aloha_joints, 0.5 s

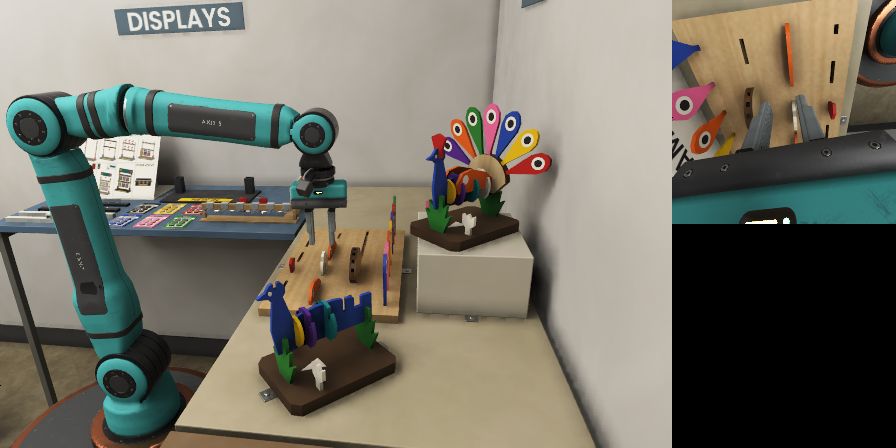R joints 20 -11 109 0 82 -93, 515 -167 979, 0 -1 -100, -96 29 -1, 30. Camera 332 -1068 1351, 22 91 -35, 97 -24 -4
[0.350, -0.192, 1.896, -0.006, 1.430, -1.627, 0.28]

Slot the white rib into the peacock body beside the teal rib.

[0.237, -0.187, 2.029, 0.001, 1.296, -1.401, 0.28]
